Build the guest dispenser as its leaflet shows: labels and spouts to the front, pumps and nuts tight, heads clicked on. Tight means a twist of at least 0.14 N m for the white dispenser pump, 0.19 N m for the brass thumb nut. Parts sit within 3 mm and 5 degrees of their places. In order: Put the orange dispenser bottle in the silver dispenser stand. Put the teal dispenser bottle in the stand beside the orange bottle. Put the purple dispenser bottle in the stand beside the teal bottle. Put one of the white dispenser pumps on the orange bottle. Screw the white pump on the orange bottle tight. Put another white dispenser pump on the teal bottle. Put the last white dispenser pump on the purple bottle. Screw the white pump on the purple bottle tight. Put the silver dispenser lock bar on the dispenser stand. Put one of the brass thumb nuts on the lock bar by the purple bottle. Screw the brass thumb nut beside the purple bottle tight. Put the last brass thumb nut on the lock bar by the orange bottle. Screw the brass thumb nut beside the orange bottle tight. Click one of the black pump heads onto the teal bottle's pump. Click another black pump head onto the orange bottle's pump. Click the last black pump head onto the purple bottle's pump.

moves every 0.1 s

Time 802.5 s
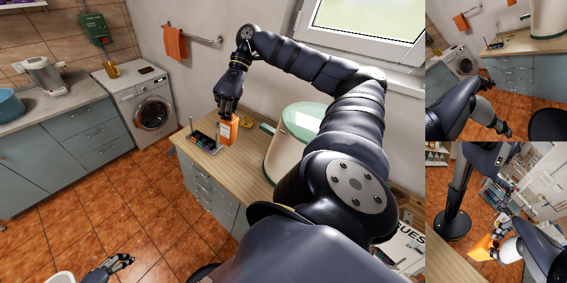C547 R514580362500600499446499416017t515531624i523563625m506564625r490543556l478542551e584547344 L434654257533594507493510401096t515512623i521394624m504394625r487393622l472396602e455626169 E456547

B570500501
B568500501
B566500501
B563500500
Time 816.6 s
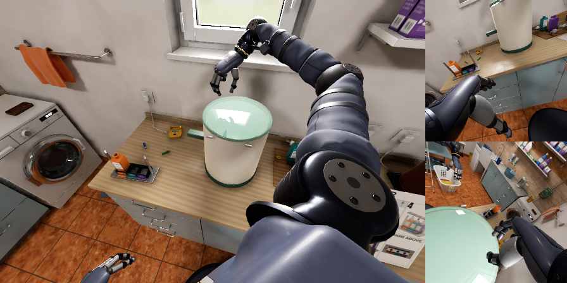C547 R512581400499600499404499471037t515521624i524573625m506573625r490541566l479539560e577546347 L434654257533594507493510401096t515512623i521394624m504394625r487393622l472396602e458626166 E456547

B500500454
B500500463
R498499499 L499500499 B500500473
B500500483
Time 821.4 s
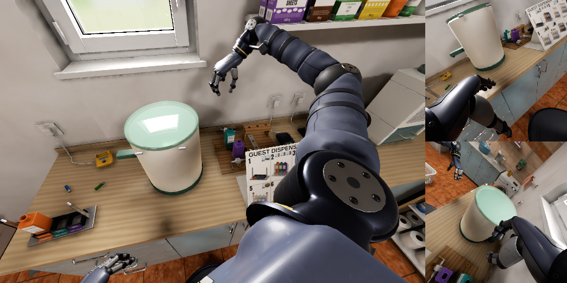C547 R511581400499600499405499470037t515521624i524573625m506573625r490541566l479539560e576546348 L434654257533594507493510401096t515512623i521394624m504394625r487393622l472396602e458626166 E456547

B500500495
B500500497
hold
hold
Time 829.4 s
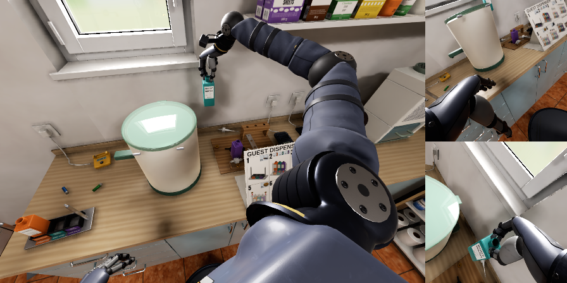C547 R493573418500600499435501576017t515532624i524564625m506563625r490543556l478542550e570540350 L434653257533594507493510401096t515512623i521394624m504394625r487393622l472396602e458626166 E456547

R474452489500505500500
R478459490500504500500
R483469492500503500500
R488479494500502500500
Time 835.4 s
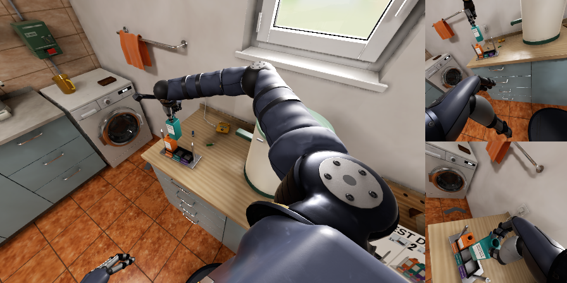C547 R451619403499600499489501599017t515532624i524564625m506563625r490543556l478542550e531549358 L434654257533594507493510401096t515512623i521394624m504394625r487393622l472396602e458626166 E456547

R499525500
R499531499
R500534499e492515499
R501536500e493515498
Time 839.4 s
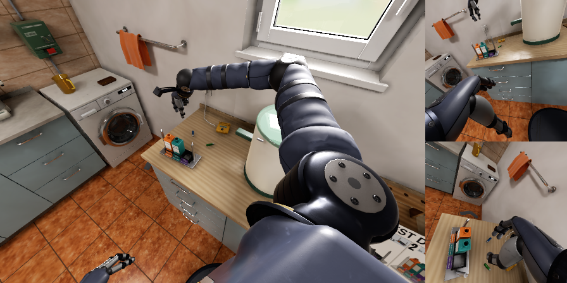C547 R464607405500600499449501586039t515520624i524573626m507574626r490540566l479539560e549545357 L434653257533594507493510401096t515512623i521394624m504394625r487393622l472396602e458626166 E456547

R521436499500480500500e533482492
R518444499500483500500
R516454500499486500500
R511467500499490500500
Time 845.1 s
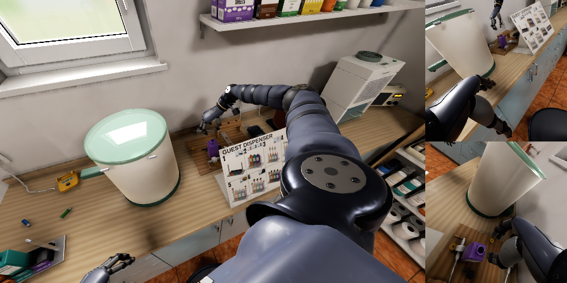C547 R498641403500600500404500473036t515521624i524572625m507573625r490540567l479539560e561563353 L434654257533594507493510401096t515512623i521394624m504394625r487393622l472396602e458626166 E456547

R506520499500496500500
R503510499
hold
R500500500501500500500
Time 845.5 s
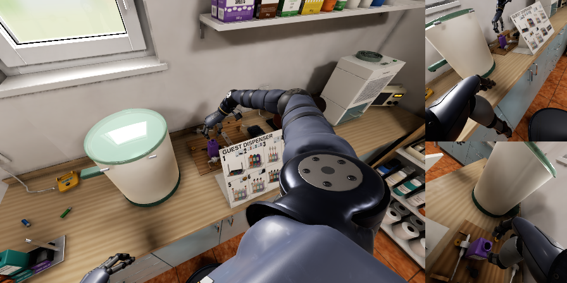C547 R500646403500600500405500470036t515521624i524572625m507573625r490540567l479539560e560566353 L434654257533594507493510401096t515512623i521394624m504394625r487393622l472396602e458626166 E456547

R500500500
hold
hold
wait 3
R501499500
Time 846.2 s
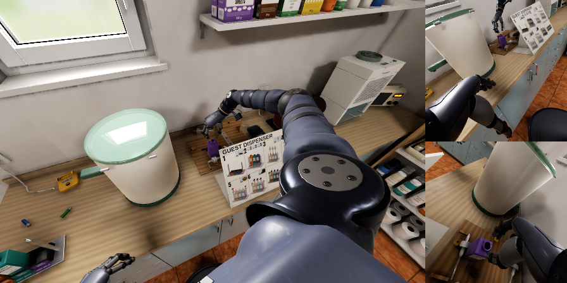C547 R500646403500600500405500470036t515521624i524572625m507573625r490540567l479539560e560566353 L434654257533594507493510401096t515512623i521394624m504394625r487393622l472396602e458626166 E456547

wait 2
R500500500
hold
R500501500
R499506500
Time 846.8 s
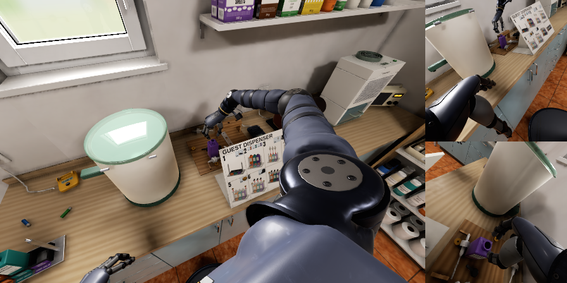C547 R500646403500600500405500470036t515521624i524572625m507573625r490540567l479539560e560566353 L434654257533594507493510401096t515512623i521394624m504394625r487393622l472396602e458626166 E456547

R499512499
R498517499
R498519499
R499516500
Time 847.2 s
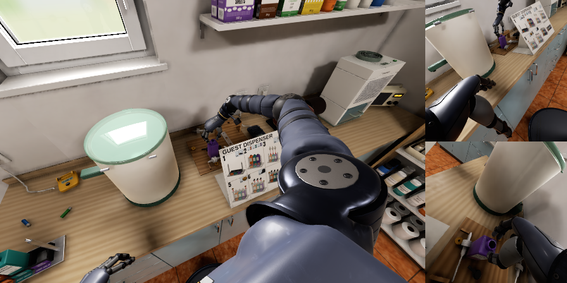C547 R500654403500600500405500470036t515521624i524572625m507573625r490540567l479539560e557570353 L434654257533594507493510401096t515512623i521394624m504394625r487393622l472396602e458626166 E456547

R500512500
R500506500
hold
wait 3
Rt500508500i500492500m500492500
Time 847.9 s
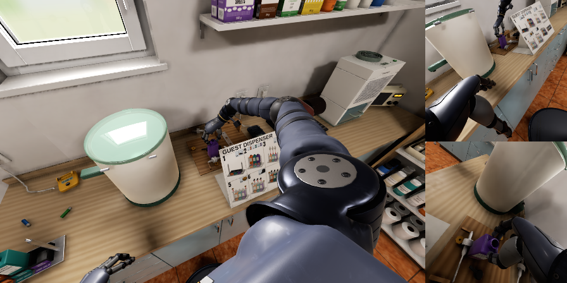C547 R500656403500600500405500470036t515521624i524572625m507573625r490540567l479539560e555572353 L434654257533594507493510401096t515512623i521394624m504394625r487393622l472396602e458626166 E456547

Rt500511500i500488500m500488500
Rt500508500i500492500m500492500
Rt500505499i499498499m500498499r500500499l500500499
Rt501508497i499497498m500498498r500500497l500500497
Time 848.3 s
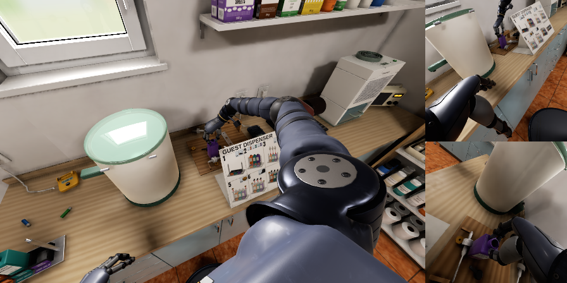C547 R500656403500600500405500470020t515529624i524564626m507563625r490540566l478539560e555572353 L434654257533594507493510401096t515512623i521394624m504394625r487393622l472396602e458626166 E456547

Rt501510497i499494498m499496498l501500497
Rt501510498m499495499r500500497
Rt501510498i499492499m500495499r500500497l501501498
Rt501512497i499492498m500495498r500500497l500500498
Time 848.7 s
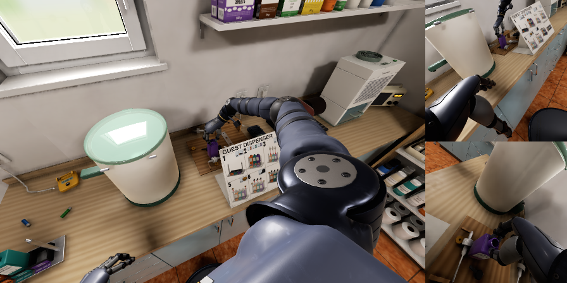C547 R500656403500600500405500470018t515530624i524564625m506562625r490540563l479540556e555572353 L434654257533594507493510401096t515512623i521394624m504394625r487393622l472396602e458626166 E456547

Rt501514496i499492498m500494498r500500497l500500498
Rt501515496i499491498r500500497l500500498
R500494500t502517495i498491497m500493497l500501498
R500482500
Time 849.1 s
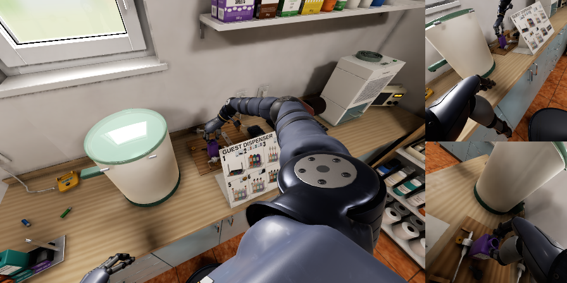C547 R500656403500600500405500470017t515531624i524563626m506562625r490540559l479540554e556571353 L434654257533594507493510401096t515512623i521394624m504394625r487393622l472396602e458626166 E456547

R499468500500502500500i498490497r500501498l500501498
R498456501500504500500e519476500
R495447503500509500500e520471499
R491439506499516500500m500494498r500501499l500501499e521470496
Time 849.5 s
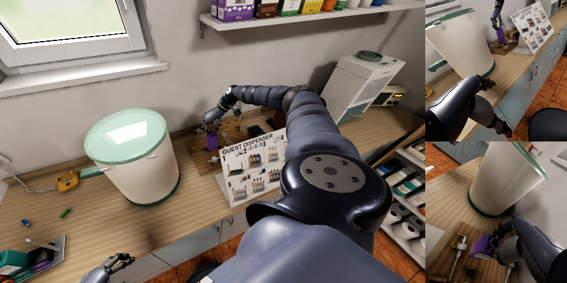C547 R498637404500600501403500477017t515531624i524563626m506562625r490541557l478541552e563561353 L434654257533594507493510401096t515512623i521394624m504394625r487393622l472396602e458626166 E456547

R489435507499520500500
R487433508500523500500
R487433508500524500500r499501499
R487433508499524501500
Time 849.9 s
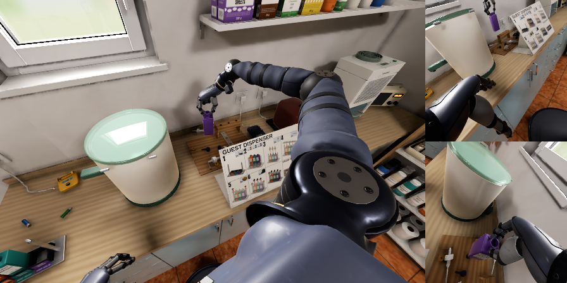C547 R493608407500600500400500510017t515531624i524563626m507562625r490542556l478542551e571551351 L434654257533594507493510401096t515512623i521394624m504394625r487393622l472396602e458626166 E456547

R486434508499525501500e501480499
R486434508500526500500e496478501
R485434508500526500500e490477503
R486435507500526500500
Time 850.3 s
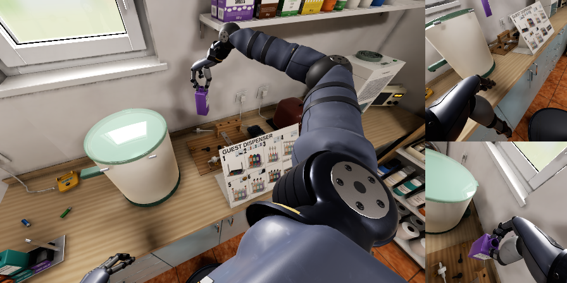C547 R488583410500600500409500542017t515531624i524563626m507562625r490542556l478542551e570542351 L434654257533594507493510401096t515512623i521394624m504394625r487393622l472396602e458626166 E456547

R487440506500524500500
R489449505500521500500
R491461504500516500500
R494473502500510500500
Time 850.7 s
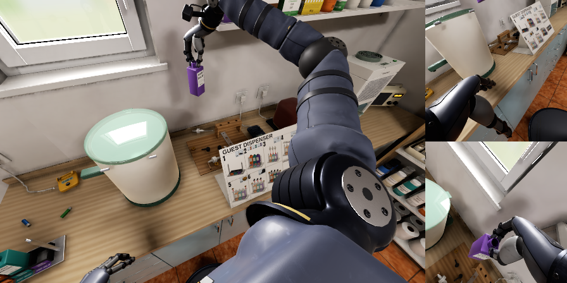C547 R483557413499600500430499571017t515531624i524563626m507562625r490542556l478542551e562533352 L434654257533594507493510401096t515512623i521394624m504394625r487393622l472396602e458626166 E456547

R496484501500505500500
hold
hold
hold
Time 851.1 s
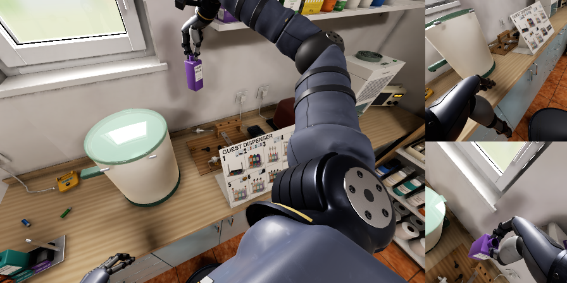C547 R481553413499600500433499575017t515531624i524563626m507562625r490542556l478542551e560532353 L434654257533594507493510401096t515512623i521394624m504394625r487393622l472396602e458626166 E456547

hold
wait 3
B500500502
B500500508
R500500500 B500500517
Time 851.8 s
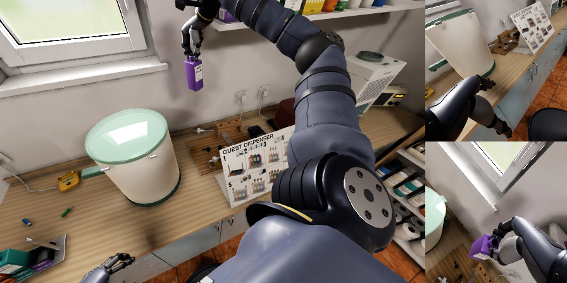C547 R482553413499600500433499574017t515531624i524563626m507562625r490542556l478542551e560532352 L434654257533594507493510401096t515512623i521394624m504394625r487393622l472396602e458626166 E456547

B500500527
R497500499 B500500536
B500500545
L499500499 B500500552
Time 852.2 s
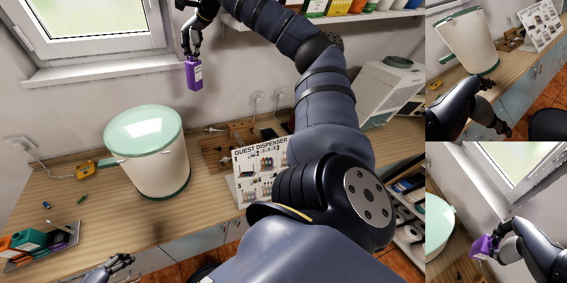C547 R481553413499600500433499574017t515531624i524563626m507562625r490542556l478542551e560532353 L434654257533594507493510401096t515512623i521394624m504394625r487393622l472396602e458626166 E456547

R499499499 B500500558
B500500564
R499499499 L500500499 B500500570
B500500574
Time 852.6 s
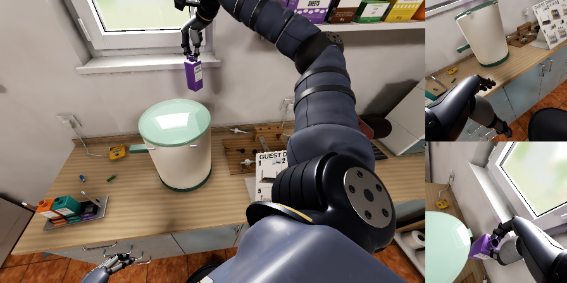C547 R481553413499600500433499574017t515531624i524563626m507562625r490542556l478542551e556532354 L434654257533594507493510401096t515512623i521394624m504394625r487393622l472396602e459626165 E456547

L499500499 B500500577
B500500579
B500500581
B500500581
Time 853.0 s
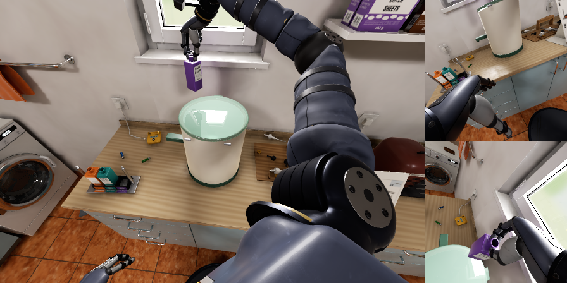C547 R481553413499600500433499574017t515531624i524563626m507562625r490542556l478542551e560532353 L434654257533594507493510401096t515512623i521394624m504394625r487393622l472396602e458626166 E456547

B500500580
B500500578
B500500575
B500500571
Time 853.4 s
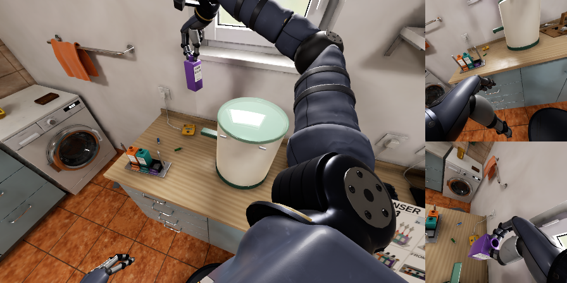C547 R481553413499600500433500574017t515531624i524563626m507562625r490542556l478542551e556532354 L434654257533594507493510401096t515512623i521394624m504394625r487393622l472396602e460626165 E456547

B500500565
B500500559
B500500553
B500500545
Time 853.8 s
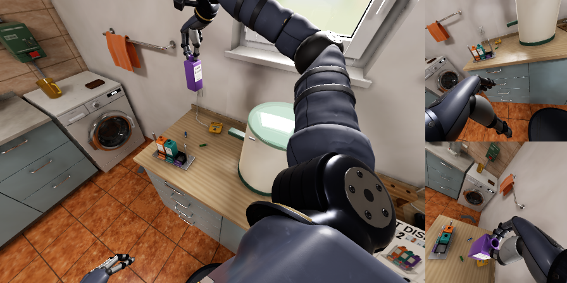C547 R481553413499600500433500574017t515531624i524563626m507562625r490542556l478542551e560531353 L434654257533594507493510401096t515512623i521394624m504394625r487393622l472396602e458626166 E456547

R502500500 B500500537
B500500528
L501500501 B500500519
B500500510
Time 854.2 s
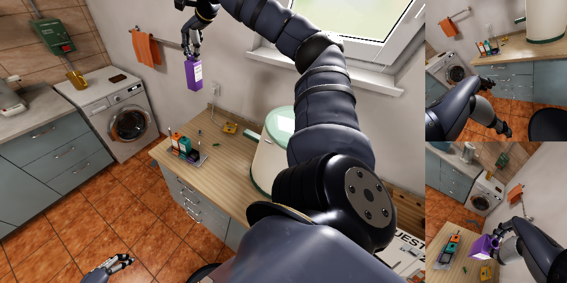C547 R481553413499600500433499574017t515531624i524563626m507562625r490542556l478542551e560532353 L434654257533594507493510401096t515512623i521394624m504394625r487393622l472396602e458626166 E456547

R502500500
hold
hold
R500499500
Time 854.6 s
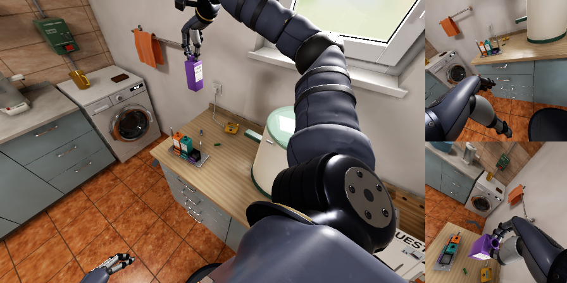C547 R481553413499600500433499574017t515531624i524563626m507562625r490542556l478542551e560532353 L434654257533594507493510401096t515512623i521394624m504394625r487393622l472396602e458626166 E456547

hold
hold
hold
R500504499500503500500
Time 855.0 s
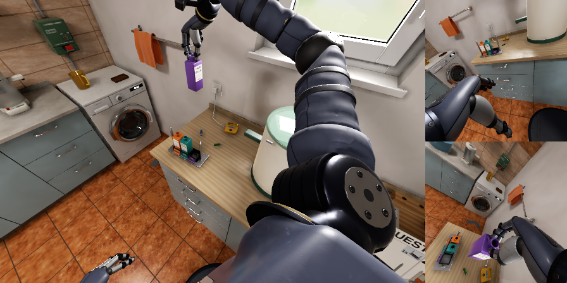C547 R481553413499600500434499575017t515531624i524563626m507562625r490542556l478542551e560532353 L434654257533594507493510401096t515512623i521394624m504394625r487393622l472396602e458626166 E456547

R499509498500507500500
R498516496500511500500
R497522494500516500500
R496530493500522500500
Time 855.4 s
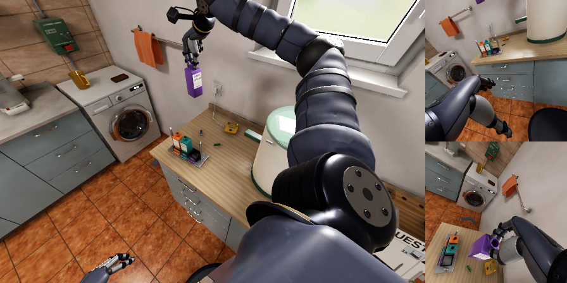C547 R480561411499600500450499587017t515531624i524563626m507562625r490542556l478542551e561533353 L434654257533594507493510401096t515512623i521394624m504394625r487393622l472396602e458626166 E456547

R495536492500526500500
R494540491500529500500
R494543490500531500500e484502505
R493546489500532500500
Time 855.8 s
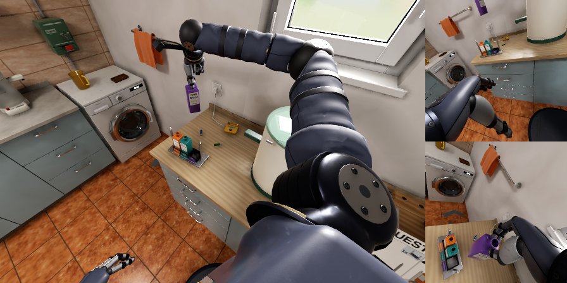C547 R478580407500600501493499600017t515531624i524563626m507562625r490542556l478542551e558536354 L434654257533594507493510401096t515512623i521394624m504394625r487393622l472396602e458626166 E456547

R493547489500534500500
R493550488500536500500
R493551487500537500500
R494546488500534500500e461516505
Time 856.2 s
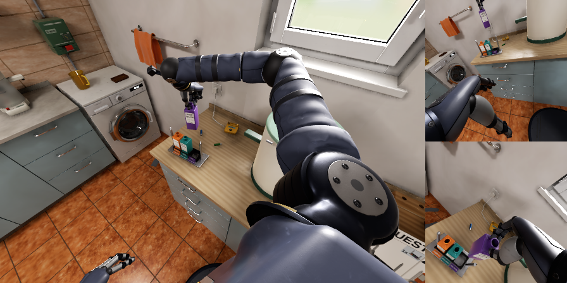C547 R475602402500600501545499589017t515531624i524563626m507562625r490542556l478542551e544541357 L434654257533594507493510401096t515512623i521394624m504394625r487393622l472396602e458626166 E456547

R495540489500528500500e468513502
R497531491500520500500
R498522494500512500500
R499510497
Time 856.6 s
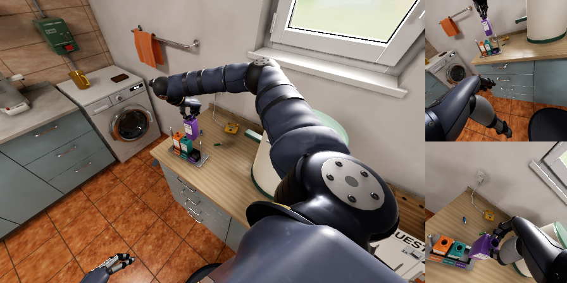C547 R474614399500600501567499575017t515531624i524563626m507562625r490542556l478542551e533547358 L434654257533594507493510401096t515512623i521394624m504394625r487393622l472396602e458626166 E456547

R500503498500501500500
hold
hold
hold
hold
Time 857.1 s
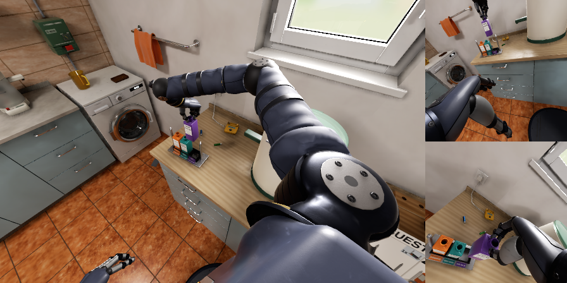C547 R474614399500600501567499574017t515531624i524563626m507562625r490542556l478542551e532547358 L434654257533594507493510401096t515512623i521394624m504394625r487393622l472396602e458626166 E456547

Rt503516495i498489496m499494498r500501500
hold
hold
hold
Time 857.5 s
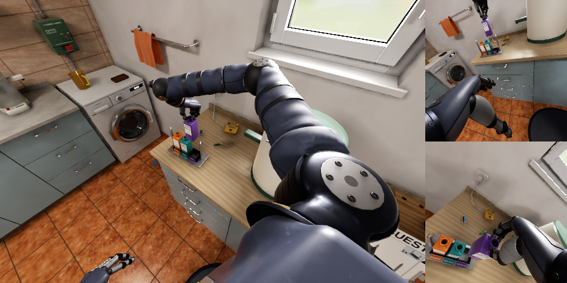C547 R474614399500600501567499574017t516531624i524563625m506562625r490543556l478542551e532547358 L434654257533594507493510401096t515512623i521394624m504394625r487393622l472396602e458626166 E456547

hold
R499499500
hold
hold
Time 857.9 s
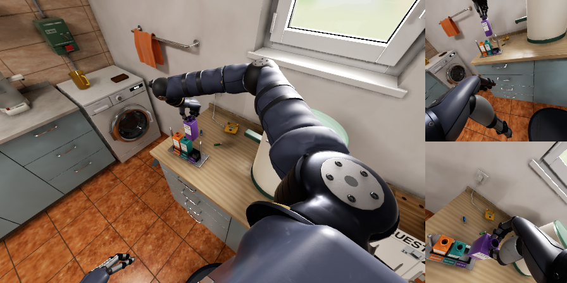C547 R474614399500600501567499574017t516531624i524563625m506562625r490543556l478542551e532547358 L434654257533594507493510401096t515512623i521394624m504394625r487393622l472396602e458626166 E456547

hold
R501506500500497500500
R502514500500495500500
R502521500500496500500
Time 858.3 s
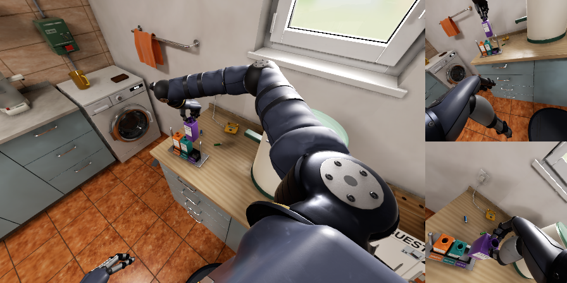C547 R474617399500600501564499577017t516531624i524563625m506562625r490543556l478542551e533549358 L434654257533594507493510401096t515512623i521394624m504394625r487393622l472396602e458626166 E456547

R500526500
R499531500t501517495m500496499
R499534500e492513499
R500536500
